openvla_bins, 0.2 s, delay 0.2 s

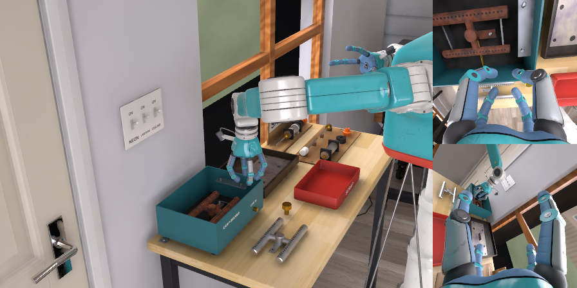R 403 -226 1567, -88 29 -38, -47 -44 76, 126, tips 0 -73 123, 72 0 123, 0 72 123, -72 0 123. L 85 92 1414, 4 91 42, -15 -41 90, 38, tips 0 26 123, 26 0 123, 0 -25 123, -26 0 123. Base. Camera 824, -4 -90 -42

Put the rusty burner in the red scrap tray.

128 128 128 128 128 128 255 128 128 128 128 128 128 128 128 128 128 128 128 108 131 125 130 183 153 76 128 128 128 128 128 128 128 128 128 128 128 128 128 128 128
